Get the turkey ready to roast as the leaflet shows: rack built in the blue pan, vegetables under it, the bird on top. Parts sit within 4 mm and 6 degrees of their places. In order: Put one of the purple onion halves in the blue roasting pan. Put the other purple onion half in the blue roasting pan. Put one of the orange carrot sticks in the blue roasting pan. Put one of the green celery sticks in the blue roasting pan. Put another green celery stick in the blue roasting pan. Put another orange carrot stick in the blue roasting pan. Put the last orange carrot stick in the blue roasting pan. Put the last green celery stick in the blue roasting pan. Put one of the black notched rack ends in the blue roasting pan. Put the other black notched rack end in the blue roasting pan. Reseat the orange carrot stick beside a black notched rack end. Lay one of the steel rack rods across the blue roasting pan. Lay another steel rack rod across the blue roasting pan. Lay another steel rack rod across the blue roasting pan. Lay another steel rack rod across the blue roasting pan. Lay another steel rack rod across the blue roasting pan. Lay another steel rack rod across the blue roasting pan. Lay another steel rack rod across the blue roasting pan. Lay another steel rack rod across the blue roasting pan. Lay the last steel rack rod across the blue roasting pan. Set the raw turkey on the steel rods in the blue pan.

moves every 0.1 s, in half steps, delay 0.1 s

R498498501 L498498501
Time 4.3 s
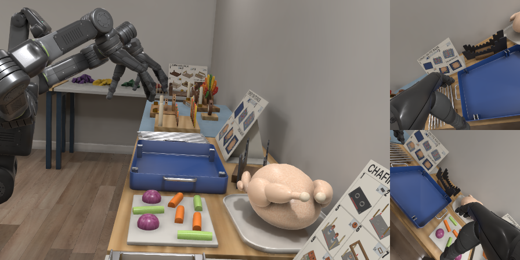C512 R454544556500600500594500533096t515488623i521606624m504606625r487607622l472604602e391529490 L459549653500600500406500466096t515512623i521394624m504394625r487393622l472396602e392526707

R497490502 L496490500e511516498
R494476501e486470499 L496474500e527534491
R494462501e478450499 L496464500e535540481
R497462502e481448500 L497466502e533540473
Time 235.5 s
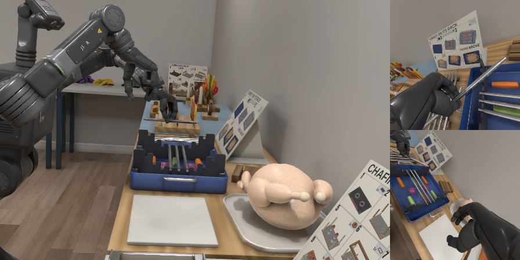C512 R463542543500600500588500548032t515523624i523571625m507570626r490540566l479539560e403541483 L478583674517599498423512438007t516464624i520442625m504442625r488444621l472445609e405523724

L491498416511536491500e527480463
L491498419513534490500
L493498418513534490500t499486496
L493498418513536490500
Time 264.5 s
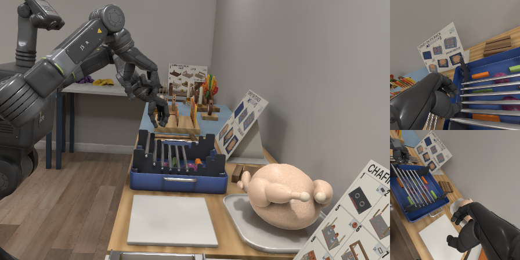C512 R463542543500600500588500548032t515523624i523571625m507570626r490540566l479539560e403541483 L470584659514599499416511446016t516469624i521438626m504438625r487438622l472435609e411520717

L517498583488464507500
L518498580488464507500e479514527
L518498580489464509500e480508521
L518496580489464509500e484510519
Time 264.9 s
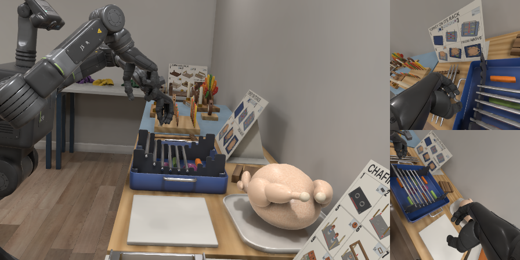C512 R463542543500600500588500548032t515523624i523571625m507570626r490540566l479539560e403541483 L474584675509599493432501426016t516469624i521438626m504438625r487438622l472435609e407524723

L518498580488464507500e485512518
L518498580488464507500
L515500580491466508500
L516502577491466508500
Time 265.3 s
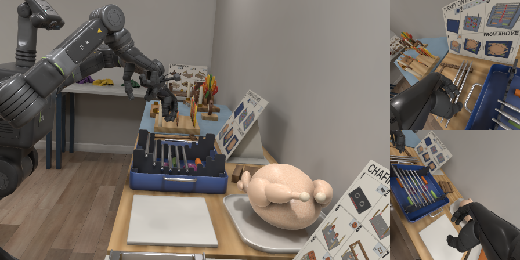C512 R463542543500600500588500548032t515523624i523571625m507570626r490540566l479539560e403541483 L478584691505599486454490412016t516469624i521438626m504438625r487438622l472435609e403526727

L517508574488464507500
L514524569488464507500
L512538563488464507500e511516498
L512552554488464507500
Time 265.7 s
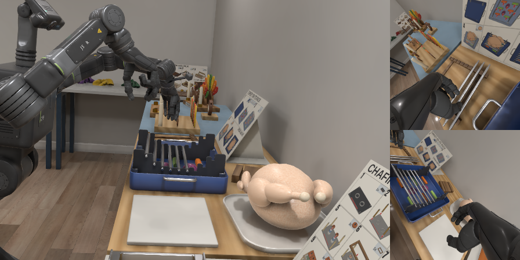C512 R463542543500600500588500548032t515523624i523571625m507570626r490540566l479539560e403541483 L482586706504598479478480404016t516469624i521438626m504438625r487438622l472435609e403530729

L510558548488464507500
L508560544491466508500
L506554541491468508500
L504540530493476504500
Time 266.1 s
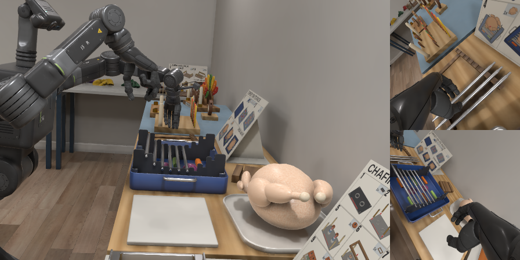C512 R463542543500600500588500548032t515523624i523571625m507570626r490540566l479539560e403541483 L484598717504596471504471404016t516469624i521438626m504438625r487438622l472435609e407535728

L501526521495484503500
L499510510
L499502503
hold
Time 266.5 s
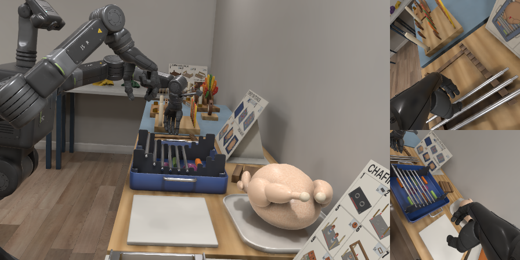C512 R463542543500600500588500548032t515523624i523571625m507570626r490540566l479539560e403541483 L485605721505595468517468407016t516469624i521438626m504438625r487438622l472435609e409539727

hold
hold
L499504498
L498512497
L498524497499500498500
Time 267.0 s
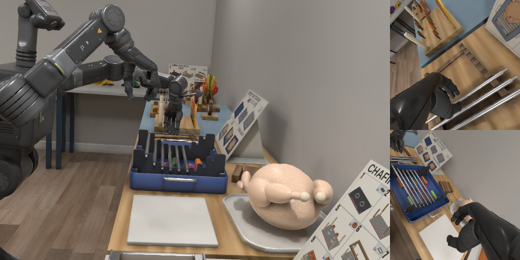C512 R463542543500600500588500548032t515523624i523571625m507570626r490540566l479539560e403541483 L485606721505595468517468407016t516469624i521438626m504438625r487438622l472435609e410539727

L498532497
L497534499e502506499
L497530499e505506497
L497520499
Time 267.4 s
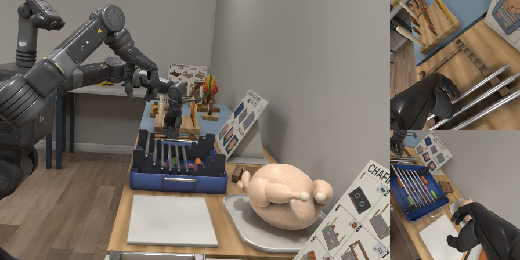C512 R463542543500600500588500548032t515523624i523571625m507570626r490540566l479539560e403541483 L485613721506595468517467407016t516469624i521438626m504438625r487438622l472435609e410541727

L497512499
L498504501
Lt499500500
hold
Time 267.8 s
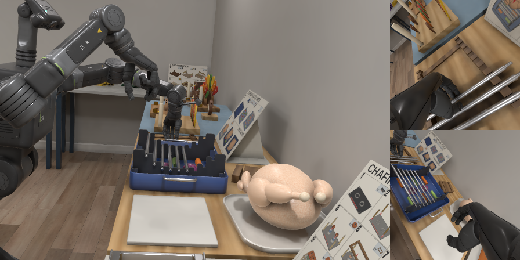C512 R463542543500600500588500548032t515523624i523571625m507570626r490540566l479539560e403541483 L485615721506594468517467407016t515469624i521438626m504438625r487438622l472435609e411542727

Lt499497500i500504500m500503500r500503500l500503500
Lt500495500i500506500m500505500r500505500l500506500
Li500506500m500505500
Lt500495500i500507500m500506500r500505500l500506500
L499498498t500496499i499503499m500501499r500506500l500506500
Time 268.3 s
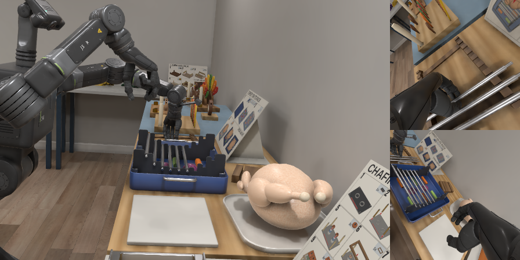C512 R463542543500600500588500548032t515523624i523571625m507570626r490540566l479539560e403541483 L485615721506595468517467407009t515466625i521442626m504442626r487442622l472441609e411542727

Lt501491497i499505497m500502498
Lt502485494i499507496m500503497r501503499
Lr501503499
Lt502484495i500508498m500504499l500501500
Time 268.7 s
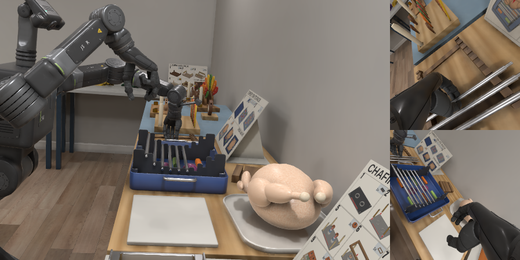C512 R463542543500600500588500548032t515523624i523571625m507570626r490540566l479539560e403541483 L485615721506595468517467407008t515465624i521443625m504442625r487444622l472446609e411542727

L497492499t501485495
L498482501i499509497r501504498
L500460500
L499436498
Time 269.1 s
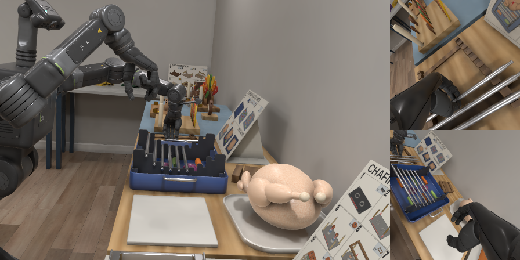C512 R463542543500600500588500548032t515523624i523571625m507570626r490540566l479539560e403541483 L485613721506595468517467407007t515465624i521443626m504442626r487444622l472447609e410542727

L499418491502504499500r500502499
L500416481502512499500
L507428465502522499500e498466489
L510444452502532499500e505470485
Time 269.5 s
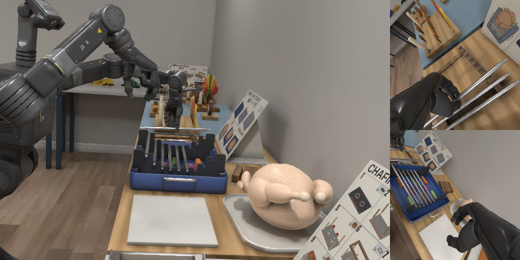C512 R462542543500600500588500548032t515523624i523571625m507570626r490540566l479539560e403541483 L486598718505595468511468406007t515465624i520443626m504443625r488445621l472447609e409536727

L511454442503536498500e507474484
L512456439503538498500
L511458437503540498500
L511460437502540496500
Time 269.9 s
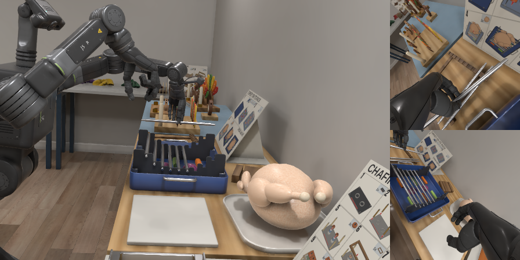C512 R463542543500600500588500548032t515523624i523571625m507570626r490540566l479539560e403541483 L488589706498595470486470406007t515465624i520443626m504443625r487445621l472447609e410531724

L513466433502540496500
L513476433502540496500
L514486431503540498500e518488475
L513494429503540498500e518486472
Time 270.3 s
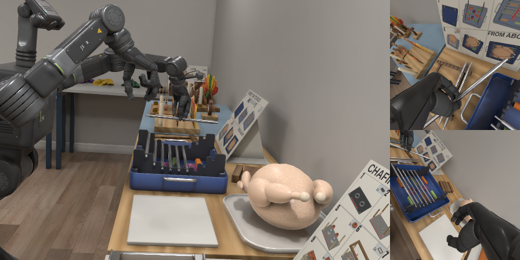C512 R463542543500600500588500548032t515523624i523571625m507570626r490540566l479539560e403541483 L491583693492596474459473413007t515465624i520443626m504443625r487445621l472447609e413528720

L514496426502538496500
L514498426502538496500
L514498426502540496500
L515498428502540499500
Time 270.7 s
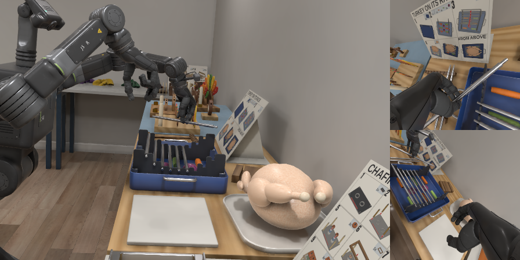C512 R463542543500600500588500548032t515523624i523571625m507570626r490540566l479539560e403541483 L494583677487597480436476427007t515465624i520443626m504443625r487445621l472447609e417526714

L513498429503540498500
L513496429502538496500e523498465
L512498427502538496500t499486495i500509497r500501500e520496464
L512498427502540496500
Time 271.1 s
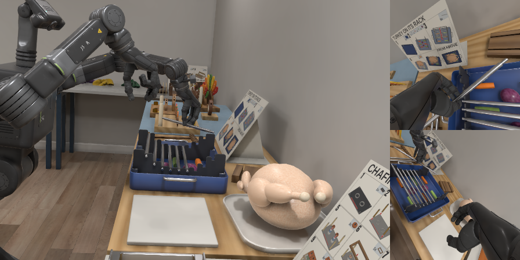C512 R463542543500600500588500548032t515523624i523571625m507570626r490540566l479539560e403541483 L497583662483598486418478448007t515465624i520443626m504443625r487445621l472447609e422527707

L512498427502540496500
L513496429502538496500
L515496428503538498500
L515498428503540498500
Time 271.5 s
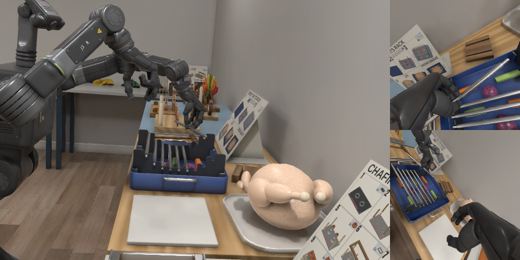C512 R463542543500600500588500548032t515523624i523571625m507570626r490540566l479539560e403541483 L500583647482598493406481472007t515465624i521443626m504443626r487445622l472447609e427527700

L511508430501536497500e519508458
L510518435501532497500
L507542446501522497500
L506560459501512497500
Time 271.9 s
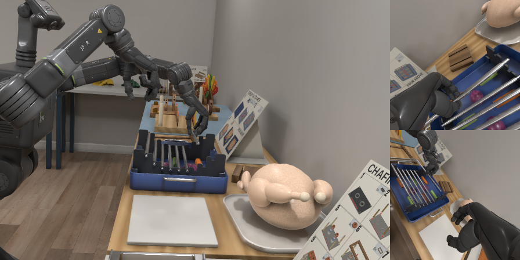C512 R463542543500600500588500548032t515523624i523571625m507570626r490540566l479539560e403541483 L503586633482598500402482496007t515465624i521443626m504443626r487445622l472447609e431529690

L503558475499506498500
L502542485
L499520494500500500500
L497504499
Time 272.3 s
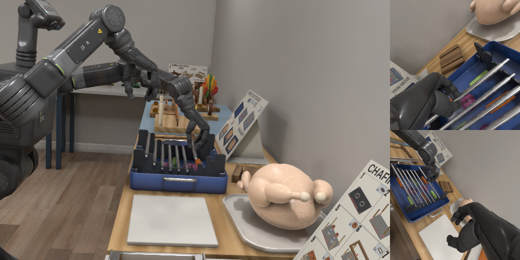C512 R463542543500600500588500548032t515523624i523571625m507570626r490540566l479539560e403541483 L505597628483598500402483500007t515465624i521443626m504443626r487445622l472447609e434536686

hold
hold
hold
hold
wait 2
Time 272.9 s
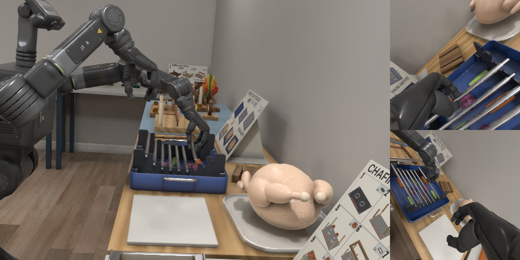C512 R463542543500600500588500548032t515523624i523571625m507570626r490540566l479539560e403541483 L505597628483598501402483500007t515465624i521443626m504443626r487445622l472447609e434536686

hold
L498500504500498500500
L497506507499498498500
L497514507495498499500
L499520505493500500500e499510510
L498522504495500499500e502508503
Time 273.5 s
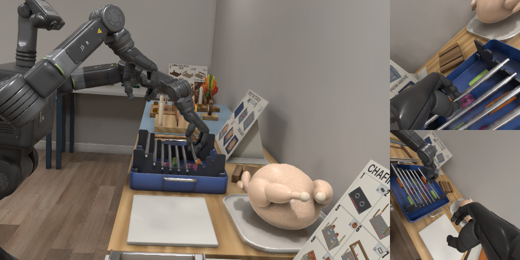C512 R463542543500600500588500548032t515523624i523571625m507570626r490540566l479539560e403541483 L504599628483599498401483499007t515465624i521443626m504443626r487445622l472447609e434537687

L498522504
L498516504
L497510507
L496506505503500501500
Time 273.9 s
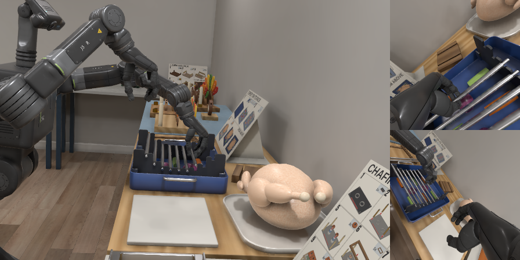C512 R463542543500600500588500548032t515523624i523571625m507570626r490540566l479539560e403541483 L505604629484599497401484499007t515465624i521443626m504443626r487445622l472447609e434539688

L497506502505500501500
L499506498507500500500
L499506498507500500500t500490497i500507498m500503499r500502499
Lt500497499i500502499m500501499r500501500
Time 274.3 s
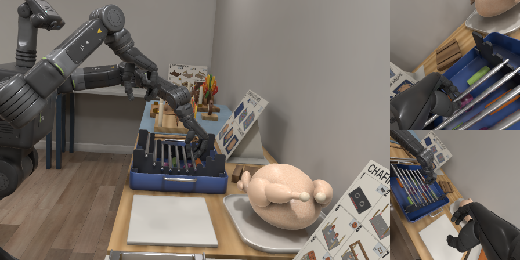C512 R463542543500600500588500548032t515523624i523571625m507570626r490540566l479539560e403541483 L504606629483599501401483499007t515465624i521443626m504443626r487445622l472447609e435540687

Lt500501500i500499500m500499500r500499500l500499500
Lt500501500i500498500m500498500r500498500l500498500
Lt500502500i500498500m500498500r500497500l500497500
Lt500502500i500498500m500497500r500497500l500497500
Lt500503500i500497500m500497500r500497500l500497500
